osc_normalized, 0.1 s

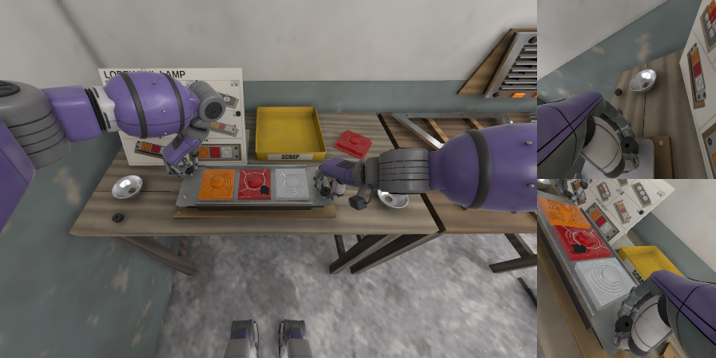R 390 -157 67, 0 0 -100, 87 50 0, 18, tips 15 30 124, 24 62 125, 6 63 124, -10 43 56. L 467 238 66, 0 0 -100, 50 -87 0, 18, tips 15 -29 124, 24 -62 125, 6 -62 124, -10 -43 56. Base. Head 0 54. Camera 113 0 512, 58 0 -81, 0 -100 0

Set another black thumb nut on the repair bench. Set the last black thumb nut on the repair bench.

[-0.001, -0.080, 0.026, 0.000, -0.001, -0.078, 0.93, 0.000, 0.000, 0.000, 0.000, 0.000, 0.000, 0.000, 0.000, 0.000, 0.000, 0.000, 0.000, 0.001, 0.080, 0.025, 0.001, 0.000, -0.081, 0.92, 0.000, 0.000, 0.000, 0.000, 0.000, 0.000, 0.000, 0.000, 0.000, 0.000, 0.000, 0.000, 0.000, 0.000, 0.000, 0.000, 0.000]
